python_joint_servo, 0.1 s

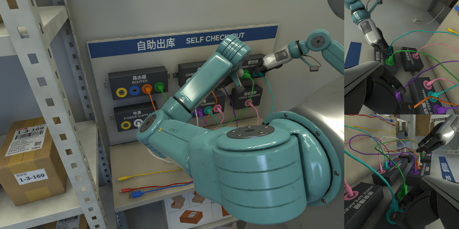R joints 52 47 -24 107 70 -67 -66, 590 -247 283, 72 -8 -69, 10 100 -2, 2, tips 19 36 124, 15 60 126, 7 45 63. L joints 70 11 -53 111 34 -90 -12, 524 -16 287, 55 19 -81, -32 95 0, 12, tips 15 -28 124, 15 -66 125, 7 -43 74. Torso joints 285. Base. Camera -62 400 625, 78 -30 -54, -38 -93 -2
right.servo_j([0.911, 0.820, -0.421, 1.872, 1.224, -1.173, -1.144])
right.gripper.move(0.002)
right.move_thumb(0.019, 0.036, 0.124)
right.move_index(0.015, 0.060, 0.126)
right.move_middle(0.007, 0.045, 0.063)
left.servo_j([1.217, 0.189, -0.919, 1.937, 0.596, -1.571, -0.211])
left.gripper.move(0.012)
left.move_thumb(0.015, -0.028, 0.124)
left.move_index(0.015, -0.066, 0.125)
left.move_middle(0.007, -0.043, 0.074)
torso.move(0.285)
base.move(0.000, 0.000, 0.000)

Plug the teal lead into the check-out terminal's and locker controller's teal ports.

right.servo_j([0.910, 0.822, -0.421, 1.878, 1.213, -1.172, -1.133])
right.gripper.move(0.003)
right.move_thumb(0.018, 0.036, 0.123)
right.move_index(0.015, 0.062, 0.126)
right.move_middle(0.007, 0.045, 0.064)
left.servo_j([1.217, 0.189, -0.919, 1.936, 0.596, -1.570, -0.211])
